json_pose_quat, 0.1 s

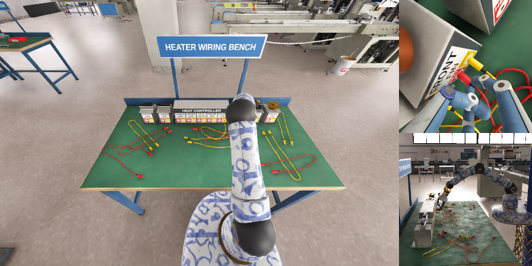R 709 -110 49, 45 0 -89, -89 -2 -45, 24, tips 0 28 99, 9 14 145, -8 14 144. Base. Head 0 49. Camera 16 151 711, 66 0 -75, 0 -100 0
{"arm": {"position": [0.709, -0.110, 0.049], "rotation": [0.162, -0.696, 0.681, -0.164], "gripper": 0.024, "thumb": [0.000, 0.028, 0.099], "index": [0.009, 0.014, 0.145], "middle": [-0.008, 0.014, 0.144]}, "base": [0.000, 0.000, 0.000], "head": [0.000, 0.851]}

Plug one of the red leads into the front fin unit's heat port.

{"arm": {"position": [0.706, -0.110, 0.047], "rotation": [0.166, -0.694, 0.680, -0.168], "gripper": 0.008, "thumb": [0.000, 0.027, 0.099], "index": [-0.002, 0.003, 0.138], "middle": [0.004, 0.002, 0.137]}}
